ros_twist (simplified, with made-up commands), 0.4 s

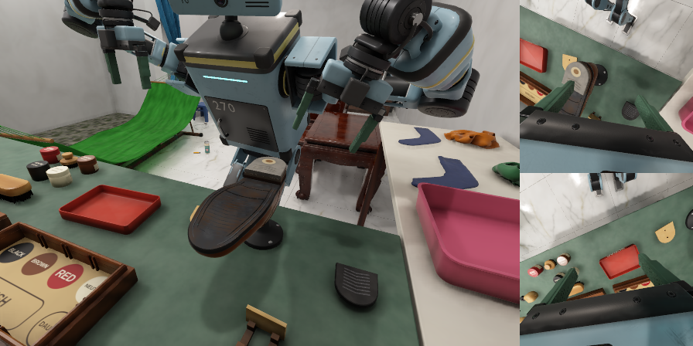R 417 -112 302, 0 0 -100, 0 100 0, 110. L 365 391 248, 2 -32 -95, -33 89 -31, 110. Base. Camera 825 504 400, -77 -43 -47, -50 86 3

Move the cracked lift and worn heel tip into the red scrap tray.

right_twist: {linear: {x: 0.000, y: 0.000, z: 0.000}, angular: {x: 0.00, y: 0.00, z: 0.00}}
right_gripper: {position: 0.110}
left_twist: {linear: {x: 0.039, y: -0.062, z: -0.001}, angular: {x: 0.13, y: 0.04, z: -0.18}}
left_gripper: {position: 0.110}
cmd_vel: {linear: {x: 0.000, y: 0.000}, angular: {z: 0.000}}
